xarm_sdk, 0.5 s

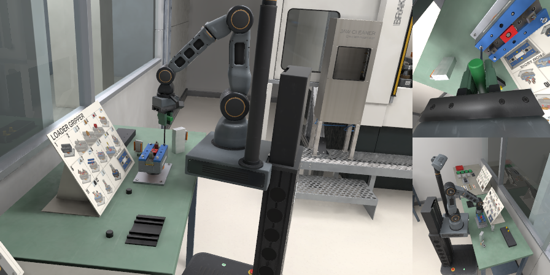R 316 81 1064, 0 0 -100, 38 93 0, 17. Base. Camera -263 1348 1516, 28 -89 -34, -94 -32 6
arm.set_servo_cartesian([316.5, 80.6, 1064.5, -179.9, 0.3, 157.7])
arm.set_gripper_position(150)
base.move(0.0, 0.0, 0.0)

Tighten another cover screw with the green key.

arm.set_servo_cartesian([317.8, 81.6, 1064.3, -180.0, 0.0, 91.9])
arm.set_gripper_position(0)
base.move(0.1, 0.0, 0.0)
